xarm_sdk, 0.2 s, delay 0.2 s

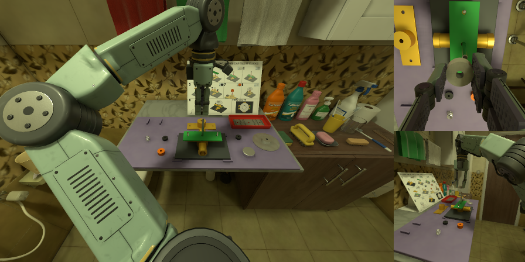R 646 19 205, 1 0 -100, -100 -7 -1, 30. Base. Camera 240 6 439, 76 6 -65, 7 -100 0
arm.set_servo_cartesian([645.8, 18.8, 204.8, -179.3, 0.1, -86.2])
arm.set_gripper_position(210)
base.move(0.0, 0.0, 0.0)

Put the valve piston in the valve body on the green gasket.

arm.set_servo_cartesian([639.8, 12.0, 191.3, -179.8, -0.3, -86.1])
arm.set_gripper_position(108)
base.move(0.0, 0.1, 0.0)
